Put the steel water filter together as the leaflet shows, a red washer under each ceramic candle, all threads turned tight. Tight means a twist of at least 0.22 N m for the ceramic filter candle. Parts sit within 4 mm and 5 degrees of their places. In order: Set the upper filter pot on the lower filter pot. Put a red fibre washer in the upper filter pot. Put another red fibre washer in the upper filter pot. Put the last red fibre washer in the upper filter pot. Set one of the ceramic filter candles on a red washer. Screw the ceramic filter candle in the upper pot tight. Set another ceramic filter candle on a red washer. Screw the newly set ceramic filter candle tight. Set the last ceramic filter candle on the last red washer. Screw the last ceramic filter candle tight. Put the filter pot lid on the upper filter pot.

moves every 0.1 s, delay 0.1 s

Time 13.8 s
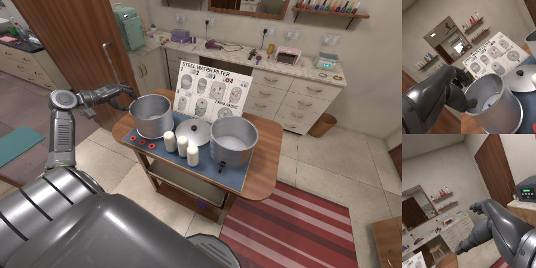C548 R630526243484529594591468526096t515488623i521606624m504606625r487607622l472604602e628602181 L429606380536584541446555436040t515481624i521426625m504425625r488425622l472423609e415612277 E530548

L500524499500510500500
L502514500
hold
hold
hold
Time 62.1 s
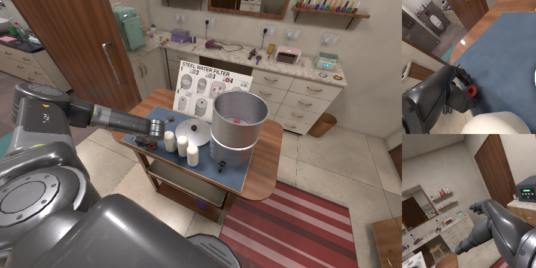C548 R630526243484530594591468526096t515488623i521606624m504606625r487607622l472604602e628601181 L444657363500600500583500444041t515481624i524425625m507425625r490460567l478461560e414561317 E530548

Li500505500m500505500
Lt500497500i500505500m500505500
Lt500501500i499500500m499500500
Lt500497500i500502500m500502500r500500499l501500499
Lt501492498i499504499m500504499r500500497l501500497
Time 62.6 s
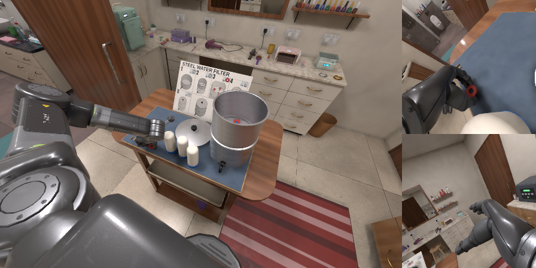C548 R630526243484530594591468526096t515488623i521606624m504606625r487607622l472604602e628601181 L444657363500600500583500444029t515477624i523432625m506433625r490460567l478461560e414560317 E530548

Lt501493499i500504499m500503499
Lt500495499r500500497
Lt500495499r500500497l501500497
Lr500500497
Lt501493499i499505499m500504499r500500497
